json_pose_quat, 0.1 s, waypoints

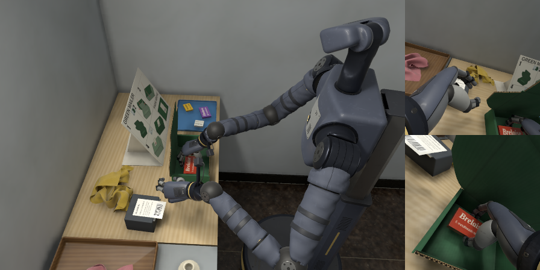R 563 3 858, -1 1 -100, 98 20 -1, 49, tips 15 14 124, 24 79 125, 7 78 126, -10 43 56, -22 42 51. L 584 212 996, 42 -69 -59, -85 -52 0, 30, tips 15 -25 124, 23 -69 125, 7 -69 125, -10 -41 66, -21 -39 59. Base. Camera 296 906 1949, 17 -70 -69, -97 -24 1
{"right": {"position": [0.563, 0.003, 0.858], "rotation": [0.005, -0.633, -0.774, 0.000], "gripper": 0.049, "thumb": [0.015, 0.014, 0.124], "index": [0.024, 0.079, 0.125], "middle": [0.007, 0.078, 0.126], "ring": [-0.010, 0.043, 0.056], "little": [-0.022, 0.042, 0.051]}, "left": {"position": [0.584, 0.212, 0.996], "rotation": [0.222, 0.777, -0.436, 0.396], "gripper": 0.030, "thumb": [0.015, -0.025, 0.124], "index": [0.023, -0.069, 0.125], "middle": [0.007, -0.069, 0.125], "ring": [-0.010, -0.041, 0.066], "little": [-0.021, -0.039, 0.059]}, "base": [0.000, 0.000, 0.000]}

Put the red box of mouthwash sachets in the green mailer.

{"right": {"position": [0.563, 0.003, 0.818], "rotation": [0.004, -0.633, -0.774, -0.001], "gripper": 0.035, "thumb": [0.016, 0.032, 0.121], "index": [0.022, 0.070, 0.124], "middle": [0.006, 0.068, 0.123], "ring": [-0.010, 0.043, 0.055], "little": [-0.021, 0.040, 0.053]}, "left": {"position": [0.584, 0.213, 0.996], "rotation": [0.221, 0.777, -0.441, 0.391], "index": [0.024, -0.069, 0.125]}, "base": [0.000, 0.000, 0.001]}
